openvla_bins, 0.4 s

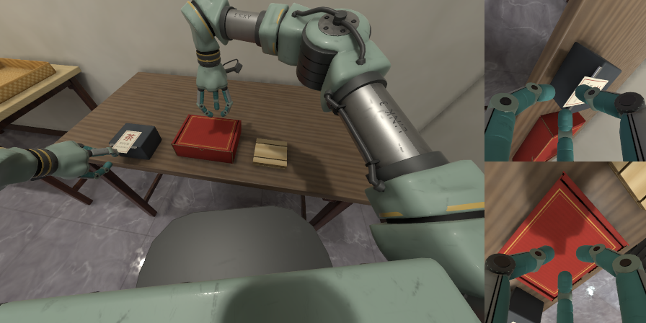R -86 -171 556, 0 60 80, 8 80 -60, 30, tips 0 -23 147, 20 12 147, -20 11 147. L -416 -13 511, 8 -10 99, -81 -59 1, 28, tips 0 22 146, 19 -11 147, -19 -11 146. Base. Camera 492, 0 -61 -80

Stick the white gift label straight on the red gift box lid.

128 128 128 128 128 128 53 128 128 128 128 128 128 128 128 128 130 123 138 128 129 129 49 128 128 128 128 128 128 128 128 128 128 128 128
